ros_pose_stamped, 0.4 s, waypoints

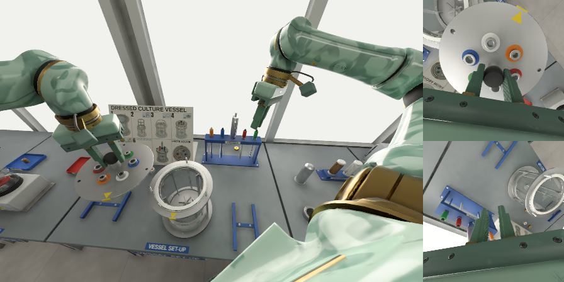R 349 -363 1161, 0 24 -97, -25 94 23, 18. L 487 38 1117, -1 -1 -100, 17 99 -1, 31. Base. Head -34 42. Camera 127 -46 1411, 62 -41 -67, -55 -83 0
right_pose: {position: {x: 0.3489, y: -0.3627, z: 1.1610}, orientation: {x: -0.126, y: 0.985, z: 0.117, w: 0.017}}
right_gripper: {position: 0.0177}
left_pose: {position: {x: 0.4867, y: 0.0378, z: 1.1170}, orientation: {x: -0.085, y: -0.996, z: 0.004, w: 0.003}}
left_gripper: {position: 0.0313}
base: {forward: 0.0000, left: 0.0000, turn_left: 0.000}
head: {pan: -0.588, tilt: 0.727}

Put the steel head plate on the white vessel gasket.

right_pose: {position: {x: 0.3480, y: -0.3630, z: 1.1612}, orientation: {x: -0.126, y: 0.985, z: 0.117, w: 0.017}}
left_pose: {position: {x: 0.4451, y: -0.0159, z: 1.1326}, orientation: {x: -0.143, y: -0.990, z: 0.003, w: 0.004}}
left_gripper: {position: 0.0001}
base: {forward: -0.0001, left: -0.0001, turn_left: 0.000}
